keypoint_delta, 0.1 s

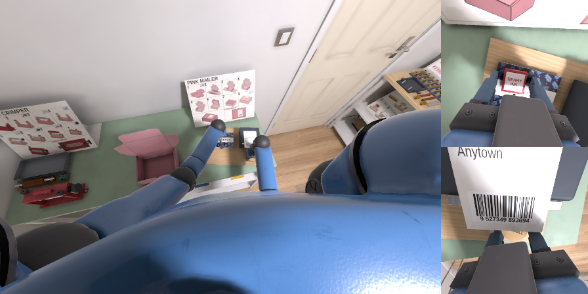R 189 846 336, -2 100 7, 98 0 22, 48. L -17 833 481, -2 95 32, 100 0 6, 66. Base. Camera 1668, 0 90 43, 100 0 0

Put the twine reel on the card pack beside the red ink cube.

R500478499527500505473499493 L500500500500500500500500500 B500500500
